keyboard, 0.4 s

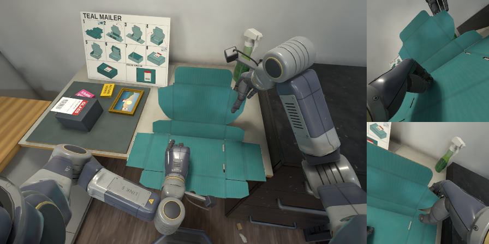R 167 401 398, -24 97 -7, 27 13 95, 60, tips 15 9 124, 21 83 125, 4 85 125, -12 85 121, -28 86 109. L 4 560 294, 7 78 62, -8 63 -77, 0, tips 13 -47 121, 22 -51 126, 3 -51 126, -12 -47 122, -28 -88 109. Base. Head 8 52. Camera 1474, 0 79 62, 100 0 0

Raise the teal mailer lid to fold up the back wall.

R> d1 r5 s76 i8 q17 l1 x1 ring 0 0 1 L> index 0 1 -1
